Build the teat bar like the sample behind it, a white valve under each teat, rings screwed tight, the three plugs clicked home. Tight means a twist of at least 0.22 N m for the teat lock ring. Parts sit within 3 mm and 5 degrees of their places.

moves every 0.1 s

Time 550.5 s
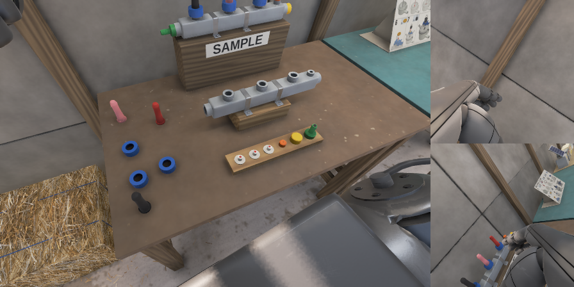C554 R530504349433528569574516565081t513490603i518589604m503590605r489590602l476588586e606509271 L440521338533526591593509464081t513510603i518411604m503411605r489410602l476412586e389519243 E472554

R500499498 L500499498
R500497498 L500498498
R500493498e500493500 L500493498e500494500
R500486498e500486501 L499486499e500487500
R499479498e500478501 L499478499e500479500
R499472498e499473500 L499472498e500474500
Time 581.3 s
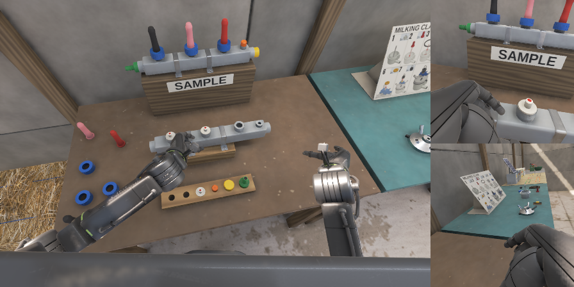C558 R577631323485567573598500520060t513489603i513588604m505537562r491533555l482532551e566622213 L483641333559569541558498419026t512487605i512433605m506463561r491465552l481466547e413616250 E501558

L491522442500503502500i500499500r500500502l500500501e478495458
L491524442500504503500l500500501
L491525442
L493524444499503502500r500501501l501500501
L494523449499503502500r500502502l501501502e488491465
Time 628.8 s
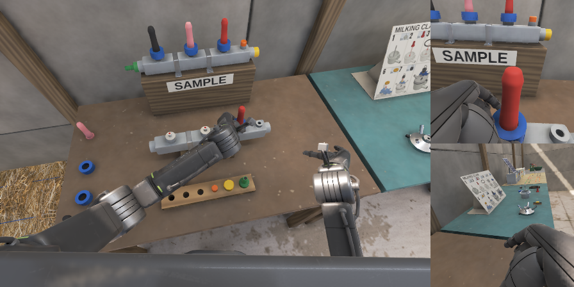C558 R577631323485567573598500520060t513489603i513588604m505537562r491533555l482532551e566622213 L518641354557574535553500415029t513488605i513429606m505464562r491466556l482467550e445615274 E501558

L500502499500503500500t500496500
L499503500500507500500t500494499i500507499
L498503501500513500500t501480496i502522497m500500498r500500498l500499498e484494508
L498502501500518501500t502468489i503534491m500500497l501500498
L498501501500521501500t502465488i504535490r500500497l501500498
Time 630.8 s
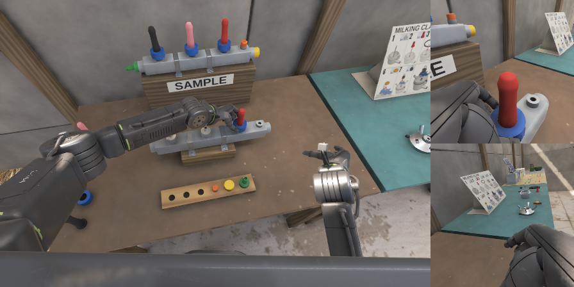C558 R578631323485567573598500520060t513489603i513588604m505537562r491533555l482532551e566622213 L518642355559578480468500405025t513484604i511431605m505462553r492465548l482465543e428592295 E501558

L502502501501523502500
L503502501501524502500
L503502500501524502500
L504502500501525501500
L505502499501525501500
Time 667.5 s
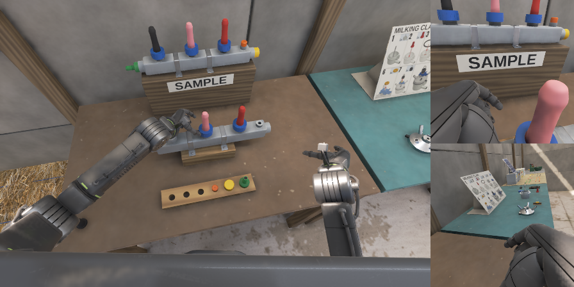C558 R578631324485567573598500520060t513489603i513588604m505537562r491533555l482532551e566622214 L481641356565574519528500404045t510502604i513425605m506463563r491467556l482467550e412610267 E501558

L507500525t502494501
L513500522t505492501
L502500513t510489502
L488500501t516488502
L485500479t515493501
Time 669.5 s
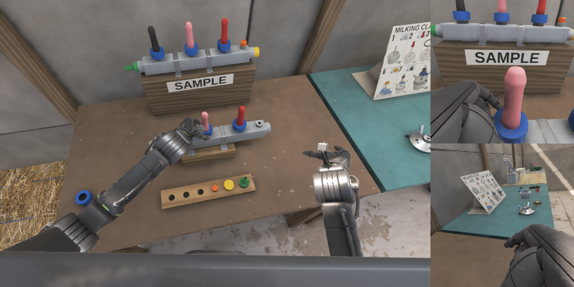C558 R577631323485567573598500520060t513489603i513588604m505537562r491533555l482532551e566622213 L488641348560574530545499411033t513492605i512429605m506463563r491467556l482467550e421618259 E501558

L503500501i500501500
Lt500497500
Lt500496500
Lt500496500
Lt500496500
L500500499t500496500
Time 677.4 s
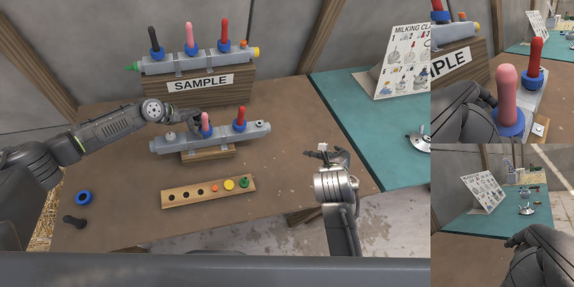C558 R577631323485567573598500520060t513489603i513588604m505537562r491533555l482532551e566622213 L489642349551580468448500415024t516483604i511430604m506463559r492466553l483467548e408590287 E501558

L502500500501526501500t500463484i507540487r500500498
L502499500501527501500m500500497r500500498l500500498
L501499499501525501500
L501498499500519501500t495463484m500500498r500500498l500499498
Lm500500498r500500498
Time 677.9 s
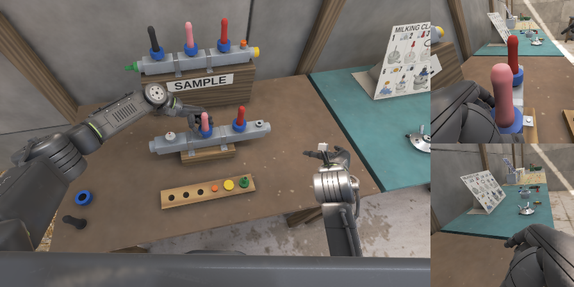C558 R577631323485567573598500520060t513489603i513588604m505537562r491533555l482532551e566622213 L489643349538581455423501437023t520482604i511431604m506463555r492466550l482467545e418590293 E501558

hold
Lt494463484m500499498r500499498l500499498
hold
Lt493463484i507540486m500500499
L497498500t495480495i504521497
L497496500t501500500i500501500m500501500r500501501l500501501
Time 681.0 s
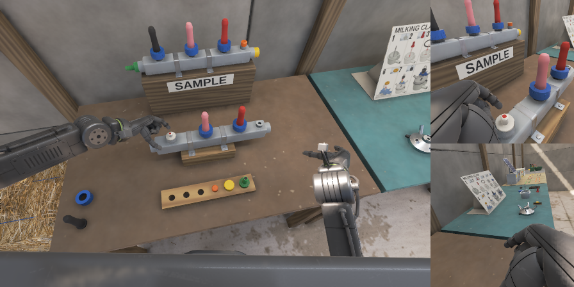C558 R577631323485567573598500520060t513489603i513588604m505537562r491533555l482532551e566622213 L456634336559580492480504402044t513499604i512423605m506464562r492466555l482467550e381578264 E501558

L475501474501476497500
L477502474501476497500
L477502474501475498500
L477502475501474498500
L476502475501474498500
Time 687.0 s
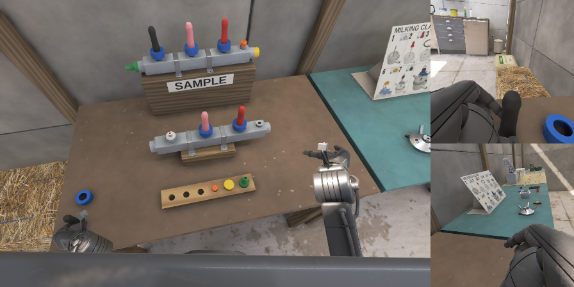C558 R577631324485567573598500520060t513489603i513588604m505537562r491533555l482532551e566622214 L389668279474572564593500538015t513482604i513445605m506464562r492466555l482467550e427609191 E501558

Lt500496500i501505500
L500500500t500496500i501505500
Lt500499500i500502499
Lt500494499i500506498m500500499r500500499l500500499
Lt500489497i501510496m500500497r500500497l500500498
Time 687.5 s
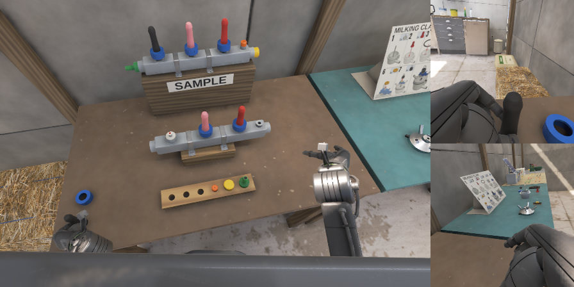C558 R577631324485567573598500520060t513489603i513588604m505537562r491534555l482532551e566622214 L389668279474572564593500538011t513480605i513448605m506463562r492466555l482467550e427609191 E501558

Lt501488497i502511496l501500498
Lt501488497i502512496m500500497l501499498
L502495501500501500500m500500497r500500498l501499498
L504486503500502500500r500500498
L511475510500505500500m500500497r500500498l500500498
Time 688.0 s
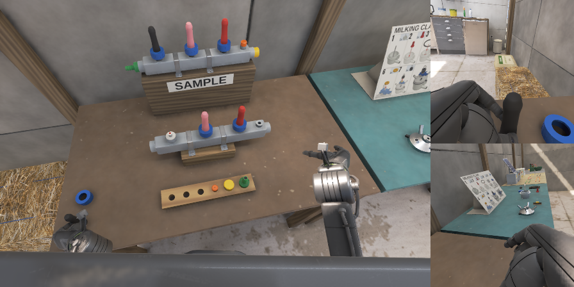C558 R577631324485567573598500520060t513489603i513588604m505537562r491534555l482532551e566622214 L390667279474572564593500537009t513478604i513450605m506463557r492466552l483466546e427609191 E501558

L522467520500509500500
L532464529500514500500m500500498r500500498l500500498e491500504
L539464536500517500500m500500498r500500498e488502509
L542465539500520500500e485504513
L543466540500522500500e484505517
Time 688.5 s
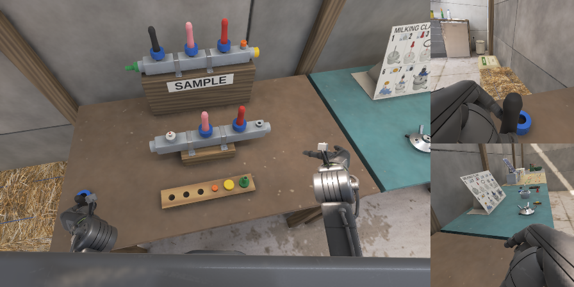C558 R577631324485567573598500520060t513489603i513588604m505537562r491534555l482532551e566622214 L402653291486572568598500520008t513478604i513451605m506463554r492466549l482466544e424609193 E501558

L543467540501523500500i502509497m500499499r500499499l500499499e482506520
L542468540501524500500
L541470539501525500500
L541471539500525499500
L541472539500525499500t501489497r500499499e478507536
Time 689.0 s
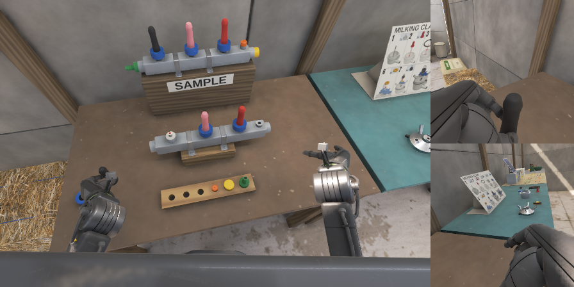C558 R577631323485567573598500520060t513489603i513588604m505537562r491533555l482532551e566622214 L420641307509572569599500487008t513477604i514450605m506462553r492466548l482465543e417612202 E501558

L542472539500525500500e479507541
L543474541500525500500e482507546
L544475542500525500500e487508550
L546478544500524499500e492509555
L548481545501523499500e498509557
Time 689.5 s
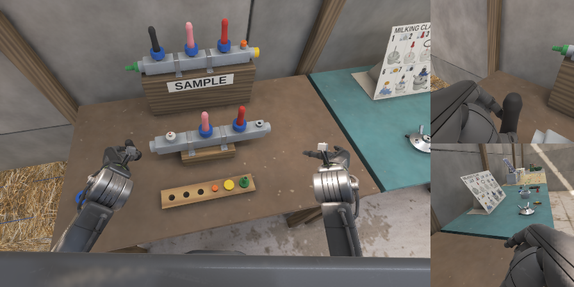C558 R577631323485567573598500520060t513489603i513588604m505537562r491534555l482532551e566622214 L439630324531573561589500454008t513477604i514450605m506462553r492465547l482465543e411616221 E501558

L548485545501521499500e505508557
L547489543501518500500e511507554
L542496538500515500500
L533502529500511500500
L522505519500507499500
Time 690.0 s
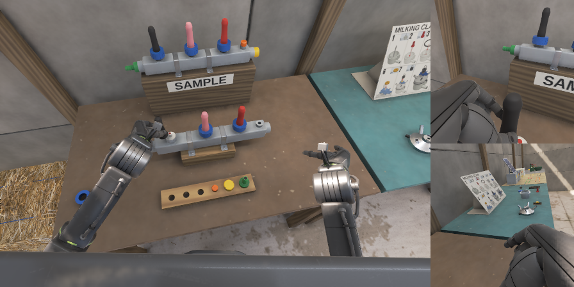C558 R577631323485567573598500520060t513489603i513588604m505537562r491534555l482532551e566622213 L457627340545573552575500434008t513477604i514450605m506462553r492465547l482465543e415619241 E501558

L512504510
Lt502489498r499499499
hold
hold
hold
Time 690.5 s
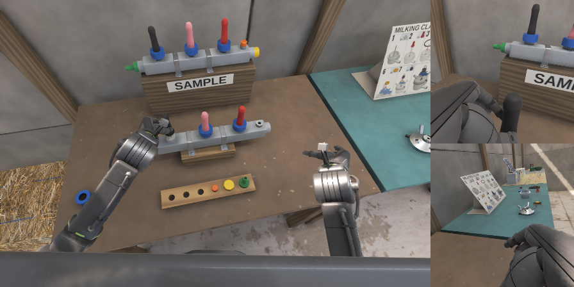C558 R577631323485567573598500520060t513489603i513588604m505537562r491533555l482532551e566622214 L460628343547572551573500432008t513477604i514450605m506462553r491464547l482465543e416619244 E501558

L499501500
L498502500
L498505500
L498507499
L499508499
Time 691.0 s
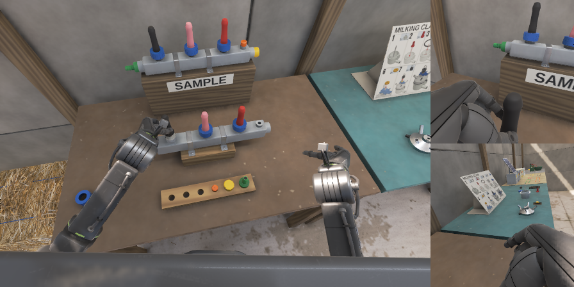C558 R577631323485567573598500520060t513489603i513588604m505537562r491534555l482532551e566622213 L459630343547572551573499432008t514477604i514450605m506462553r491464547l482465543e416619243 E501558

L500509499
L500508499
L500509499
hold
hold
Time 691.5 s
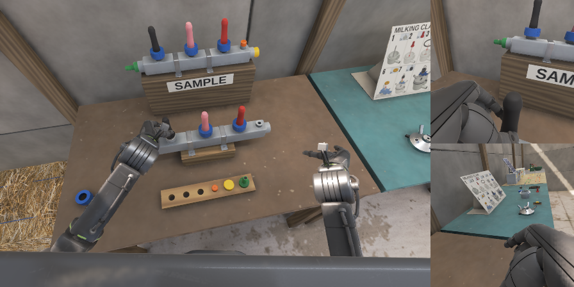C558 R577631323485567573598500520060t513489603i513588604m505537562r491534555l482532551e566622214 L459633343547572551573500432009t514477605i514449605m506462553r491464547l482465543e417620242 E501558

hold
hold
hold
hold
L500499498
hold
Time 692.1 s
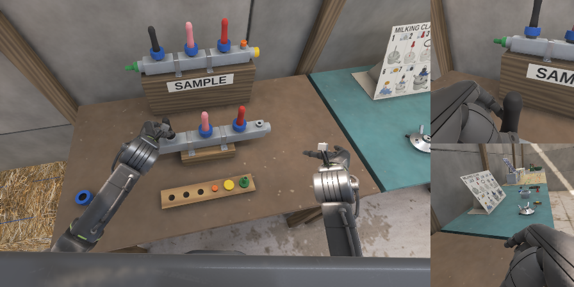C558 R577631323485567573598500520060t513489603i513588604m505537562r491534555l482532551e566622214 L459634343547572551573499432010t514478605i514448605m506462553r491464547l482465543e417620242 E501558

hold
hold
Lt501491497i500509497
L499498498t500497499i500503499
Lt500501500i500499500
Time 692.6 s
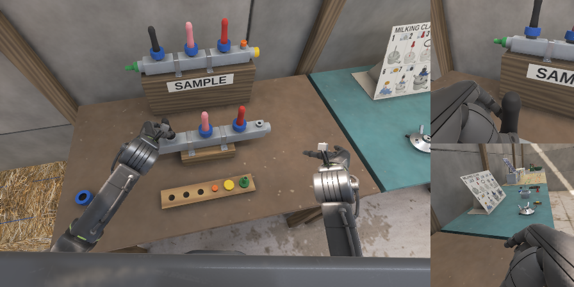C558 R577631323485567573598500520060t513489603i513588604m505537562r491534555l482532551e566622214 L459633343547572551573499432011t514479605i513448605m506462553r491464547l482465543e417620242 E501558

Lt500501500i501499500
Lt500502500i500498500
L499498498t500502500i500498500
L496493494t500505500i500494500m500500501r500501501l500500501
L490488489t500509500i500489500m500501504l500501503
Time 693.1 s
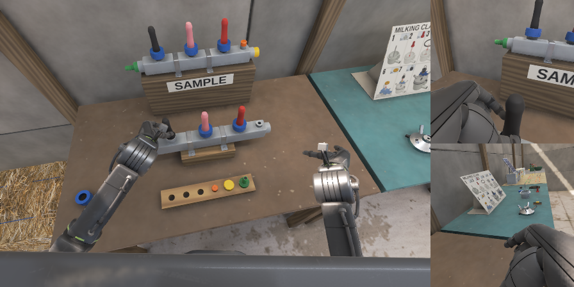C558 R577631323485567573598500520060t513489603i513588604m505537562r491534555l482532551e566622213 L458632342547572551573499432018t514483605i514443605m506462554r491465547l482465543e416619241 E501558

L479490480500497500500t499513500i499484500m499500505r500502505e482493483
L468496473500493500500t499516500i499482500m499500505r500501504l501501505e480491471
L458505467500488500500i499486500m500500505e482490459
L452513463500484500500m500501504r500500502l501501503e487490451
L448520462500480500500r500500502l500500501e494491448
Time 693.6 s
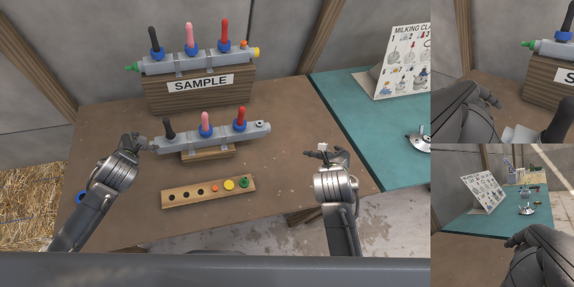C558 R577631323485567573598500520060t513489603i513588604m505537562r491534555l482532551e566622214 L444633331540572556582499443045t513500605i512422606m505463561r491466552l482467549e409616229 E501558

L447523461500478500500l500500501e501492448
L448525462500476501500m500500501r500500502e508493451
L449526463500475501500e513494456
L450526464500475501500r500500502e516495461
L450526464500475501500e519496465
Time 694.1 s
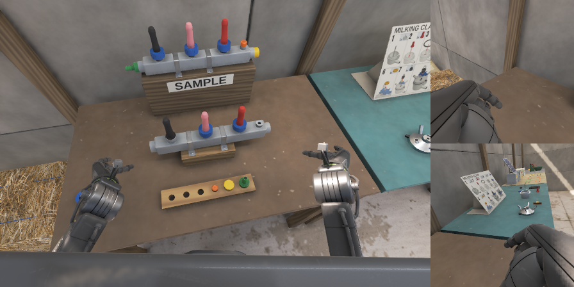C558 R577631323485567573598500520060t513489603i513588604m505537562r491534555l482532551e566622214 L422643316520572567596499472045t513500605i512421606m505464562r491466555l482467550e411613210 E501558

L450526464500475501500e519497469
L449527464500475501500e519497474
L448528464500475501500e518498478
L448529464500476501500e516498482
L449529465500479501500e513498486
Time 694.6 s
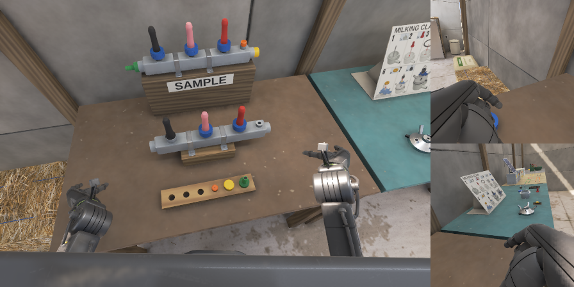C558 R577631323485567573598500520060t513489603i513588604m505537562r491534555l482532551e566622214 L400654302497572570600500505045t513500605i512421606m505463562r491466556l482467550e418611200 E501558

L453529468500482501500e509498490
L461526476500486500500
L471522483500490500500
L482514491
hold
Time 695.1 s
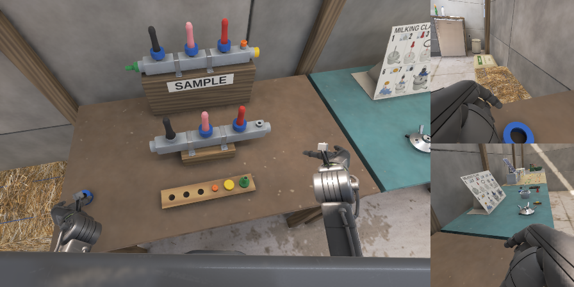C558 R577631324485567573598500520060t513489603i513588604m505537562r491534555l482532551e566622214 L387663294486571569598500520045t513500605i512421606m505463562r491466556l482467550e420611197 E501558

L497503498
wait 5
L501500501
hold
hold
hold
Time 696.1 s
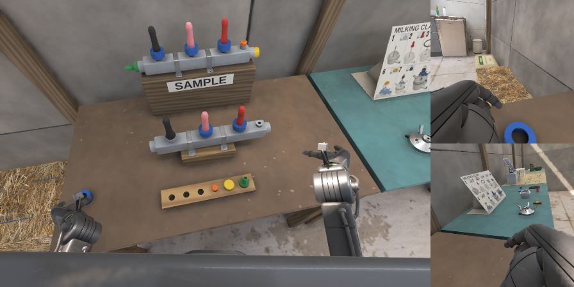C558 R577631324485567573598500520060t513489603i513588604m505537562r491534555l482532551e566622214 L386664294486572568598500521045t513500605i512421606m505463562r491466556l482467550e421611198 E501558

L500508507t500499500i500501500
L500515513t500496500i500503500
L499521515i500503500
L499521514499500500500i500503500
L499518509t500497500i500503500
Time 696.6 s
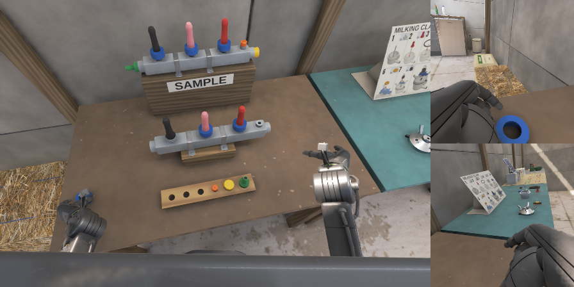C558 R577631323485567573598500520060t513489603i513588604m505537562r491534555l482532551e566622214 L386669298486572568598500521040t513497605i512425606m505463562r491466556l482467550e422615203 E501558

L500512505t500497500i500503500e500504509
L500507502i500503500e499502504
Lt500497500i500503500e498500502
Lt500497500i500503500
Lt500497500i500504500
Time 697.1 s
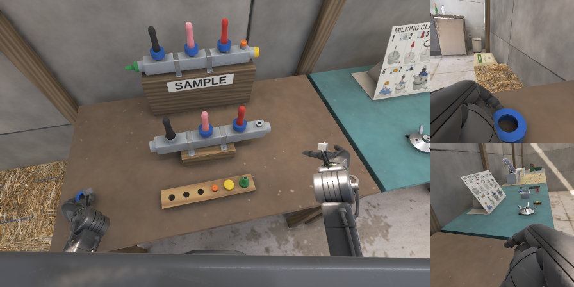C558 R577631324485567573598500520060t513489603i513588604m505537562r491534555l482532551e566622214 L386673300486572568598500521034t513493605i513429606m505463562r491466556l482467550e422616205 E501558

Lt500497500i500504500
Lt500497500i500504500
Lt500496500i500505500
Lt500501500i500500499
L501493500500501500500t501494499i501506499m500500499r500500499
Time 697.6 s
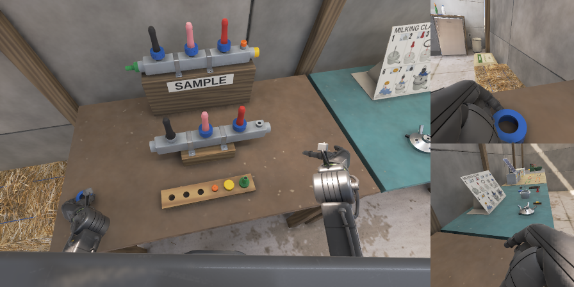C558 R577631323485567573598500520060t513489603i513588604m505537562r491534555l482532551e566622214 L386673300486572568598500521030t513491605i512433605m505463562r491466555l482467550e422616205 E501558

L503483501500502500500t501486498i502513498m500500497r500500497l500500498
L510470505500506500500t501481497i502518497l501500498
L520458511500510500500m500500497e485490491
L530451518501515500500t501481497i501519496m500500497r500500498l501499498e480489494
L538449522501519500500r500500498e477489498
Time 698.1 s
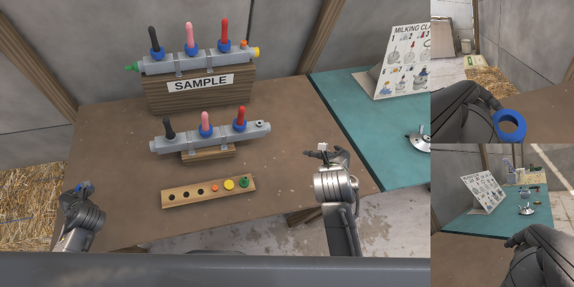C558 R577631324485567573598500520060t513489603i513588604m505537562r491534555l482532551e566622214 L393658304494572569600500509027t513489604i513435605m505463558r491466552l482466547e418613202 E501558

L542450525500522500500m500500497r500500498l500500498e475489504
L544452527500524500500e473489509
L543454527500525500500m500500497r500500498l500500498e470489514
L542456527501526500500e468489519
L541458526500526500500e467488524
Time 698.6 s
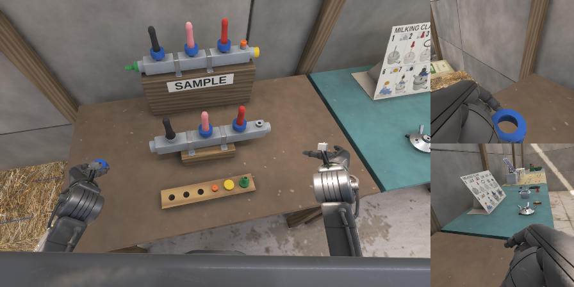C558 R577631323485567573598500520060t513489603i513588604m505537562r491534555l482532551e566622214 L411639315516572567597500476027t513489604i512435605m505463554r492466549l482466544e407609206 E501558

L541459526500526500500m500499498r500499498l500499498e467488528
L541459526500526500500e468487534
L542460526500526500500e470488538
L544461527500526500500e474489544
L547462529500526499500e479491550
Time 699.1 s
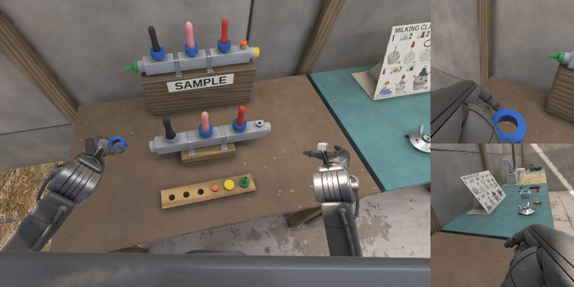C558 R577631323485567573598500520060t513489603i513588604m505537562r491534555l482532551e566622214 L429624325539573557582500443028t513489604i512435605m505462553r492465548l482465543e395605220 E501558

L550464530501525499500r500499499e486494555
L553467532501525499500e495498559
L555473532500523500500
L556479533500520500500
L551489529500517500500
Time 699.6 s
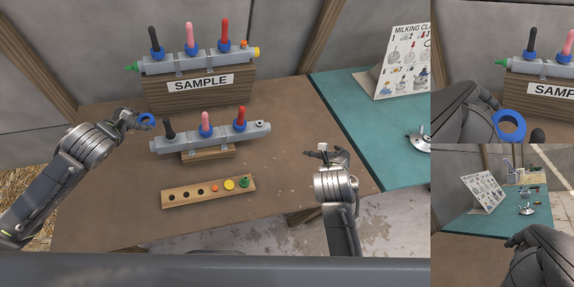C558 R577631323485567573598500520060t513489603i513588604m505537562r491534555l482532551e566622214 L451613338555573542561500421028t513489604i512435605m505462553r492464547l482465543e394605243 E501558

L541498522501512499500
L528504514501508499500
L515504507
hold
hold
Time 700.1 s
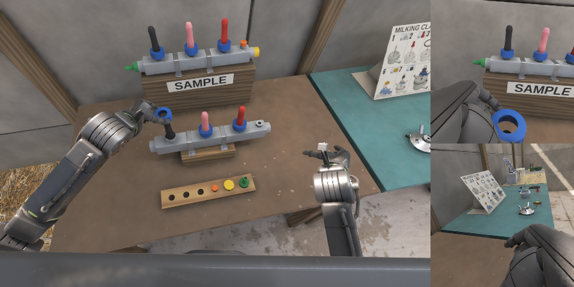C558 R577631323485567573598500520060t513489603i513588604m505537562r491534555l482532551e566622213 L460614343559572537553500415028t513489604i512435605m505462553r492464547l482465543e400608252 E501558

hold
L501500501500500500500
L501502501
L501507501
L500512500
L500515499499496500500
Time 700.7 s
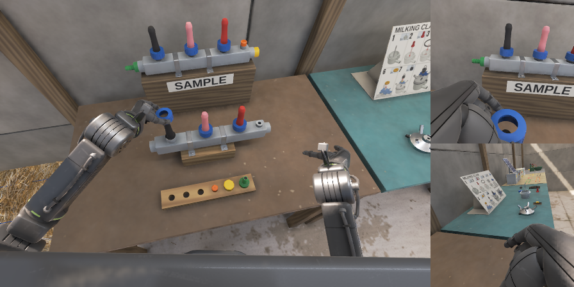C558 R577631323485567573598500520060t513489603i513588604m505537562r491534555l482532551e566622213 L460616343559572537553500415028t513489604i512435605m505462553r492464547l482465543e401609252 E501558

L500517498499491500500
L501519498500485500500e522516493
L502522498500481501500t500481497r500499500
L503524497500478501500
L502524497500477500500
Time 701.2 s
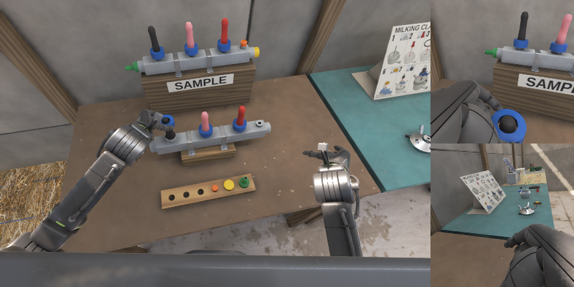C558 R577631323485567573598500520060t513489603i513588604m505537562r491534555l482532551e566622213 L460624343550573547569500427028t512489604i512435605m505462553r492464547l482465543e409615248 E501558

L502524497500476500500
L502523497500476500500e545519489
L502521498501478501500e549518487
L502520498501481501500e548516486
L501517498500487500500e536511489
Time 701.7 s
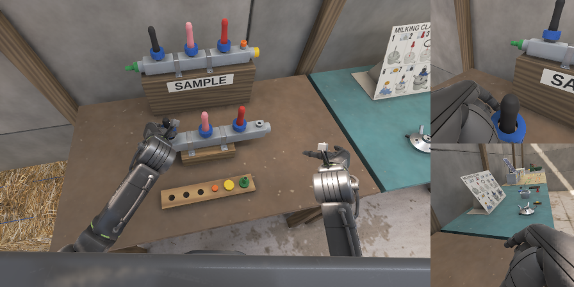C558 R577631323485567573598500520060t513489603i513588604m505537562r491534555l482532551e566622213 L460634343533572561588500452028t512489604i512435605m505462553r492464547l482465543e427623244 E501558

L501516498500492500500e521506492
L500513498
L499512499500499500500
L499508499500506500500e496500494
L499504499500513500500e485497494
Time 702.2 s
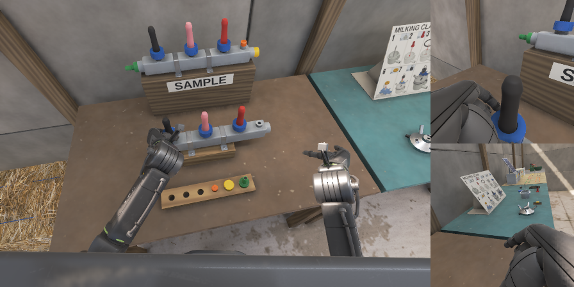C558 R577631323485567573598500520060t513489603i513588604m505537562r491534555l482532551e566622214 L460639343530572562590500457028t511489604i512435605m505462553r492464547l482465543e432624241 E501558

L498501499500518500500
L498499499500520500500
L499499499500515500500
hold
hold
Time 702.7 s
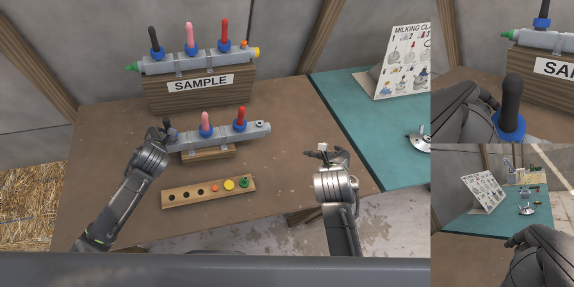C558 R577631323485567573598500520060t513489603i513588604m505537562r491534555l482532551e566622213 L460640343542573554579500439027t512488604i512434605m505462553r492464547l482465543e423622240 E501558

hold
hold
Lt500486498i502515498
L500498499t500495500i501505500
Lt500501500i500499500
L498499499t500502500i500499500
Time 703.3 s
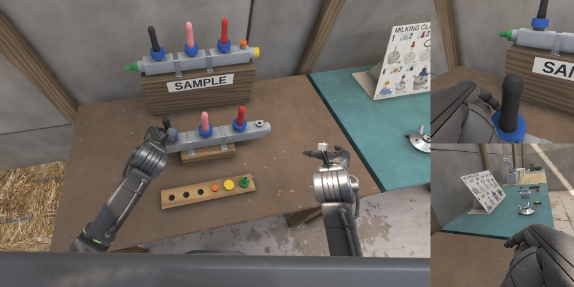C558 R577631323485567573598500520060t513489603i513588604m505537562r491534555l482532551e566622213 L460640343543573554578500438030t512490605i512432605m505462553r492464547l482465543e423622240 E501558

L488499498499500501500t500502500i500499500
L476499497498500502500t500502500i500498500
L470499499t500504500i500495500m500500502r500501501l500500501
L469500503t500503500i500493500m500501505r500500503l501502502
L473500511m500502506r500502505l500502504
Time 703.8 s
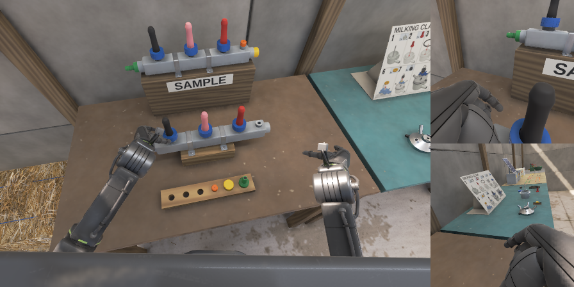C558 R577631324485567573598500520060t513489603i513588604m505537562r491534555l482532551e566622214 L451640343542574552578500438045t511502604i512426605m505463556r492464549l482466544e417620239 E501558

L480500518m500501506r500501503l500501503e488494514
L489500525t502494501i501499500m500500505r500502503l500500502
L496501528t505492501r500502503l501500501
L492501524t510489502r500501503l500500501
L486501514t516488502l500500501
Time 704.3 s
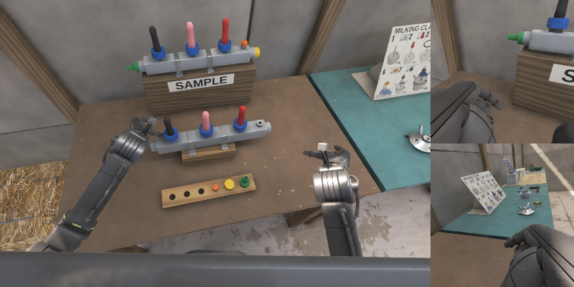C558 R578631324485567573598500520060t513489603i513588604m505537562r491534555l482532551e567622214 L446640352542574552578500437040t509497604i513425605m505464562r492467554l482467547e415618246 E501558

L488501487t515493501m500500501l500500501
L496499459t502499500r500499501l500500501e488498464
L519498450t497503500l501500502e502504463
L538499460t496504500
L543500487
